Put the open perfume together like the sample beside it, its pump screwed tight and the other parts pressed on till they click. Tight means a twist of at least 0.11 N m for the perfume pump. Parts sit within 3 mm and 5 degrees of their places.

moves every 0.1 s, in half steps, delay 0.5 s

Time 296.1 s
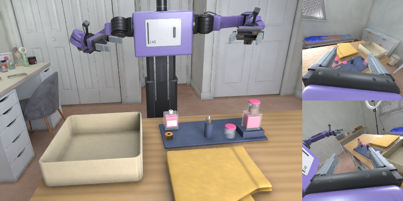C523 R450541515591511460459520411094e386555617 L586538485448518417415501553094e638526611

hold
B500500494
B500500480
L498500499 B500500461
R497500501 B500500445
B500500436
L496500498 B500500434
R499500502 B500500441
L500500500 B500500454
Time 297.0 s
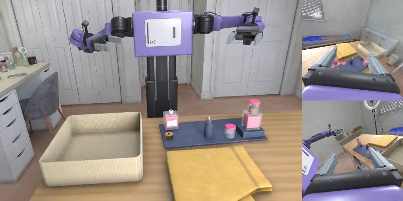C523 R448541517590511457456520412094e387555619 L582538482445518418417501556094e638526609

B500500473
L504500502
R504500497 L505500503
hold
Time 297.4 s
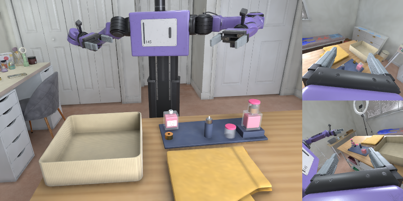C523 R433541528581511442441520422094e391555639 L559538471432518429428501570094e637526586

R501500498
hold
hold
R504496488500502500480 L496504498501502498460
